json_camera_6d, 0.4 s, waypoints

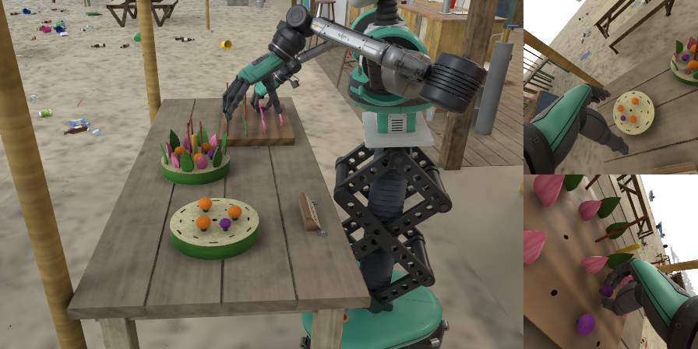R 2 -274 1836, -11 69 72, -95 14 -28, 22, tips 15 27 124, 24 64 126, 6 64 125, -10 40 63, -21 40 57. L -19 -148 1024, 0 89 45, 98 -8 16, 96, tips 15 12 123, 21 -106 124, 4 -106 125, -13 -107 122, -28 -104 102. Base. Camera 612, 0 -89 -45
{"right": {"position": [0.002, -0.274, 1.836], "rotation": [0.291, 0.711, -0.640, -0.950, 0.137, -0.280], "gripper": 0.022, "thumb": [0.015, 0.027, 0.124], "index": [0.024, 0.064, 0.126], "middle": [0.006, 0.064, 0.125], "ring": [-0.010, 0.040, 0.063], "little": [-0.021, 0.040, 0.057]}, "left": {"position": [-0.019, -0.148, 1.024], "rotation": [-0.180, -0.440, 0.880, 0.984, -0.083, 0.160], "gripper": 0.096, "thumb": [0.015, 0.012, 0.123], "index": [0.021, -0.106, 0.124], "middle": [0.004, -0.106, 0.125], "ring": [-0.013, -0.107, 0.122], "little": [-0.028, -0.104, 0.102]}, "base": [0.000, 0.000, 0.000]}

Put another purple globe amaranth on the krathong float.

{"right": {"position": [-0.016, -0.399, 1.747], "rotation": [0.257, 0.717, -0.647, -0.962, 0.123, -0.245], "gripper": 0.007, "thumb": [0.015, 0.031, 0.124], "index": [0.023, 0.061, 0.125], "middle": [0.006, 0.063, 0.125], "ring": [-0.010, 0.040, 0.063], "little": [-0.021, 0.040, 0.057]}, "left": {"position": [-0.019, -0.148, 1.024], "rotation": [-0.180, -0.440, 0.880, 0.984, -0.083, 0.160], "gripper": 0.096, "thumb": [0.015, 0.012, 0.123], "index": [0.021, -0.106, 0.124], "middle": [0.004, -0.106, 0.125], "ring": [-0.013, -0.107, 0.122], "little": [-0.028, -0.104, 0.102]}, "base": [0.000, 0.000, 0.000]}
